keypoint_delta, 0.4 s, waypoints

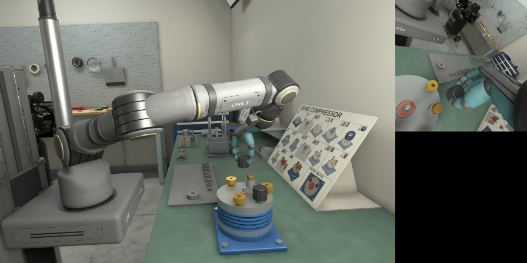R 117 203 606, 0 100 0, -52 0 86, 26, tips 13 18 104, 21 56 106, 6 57 105. Base. Camera 368, -1 20 98, 100 4 0

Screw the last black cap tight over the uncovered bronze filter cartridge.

R513507468492500510507500485t502516496i498492498m500492497 B500500500
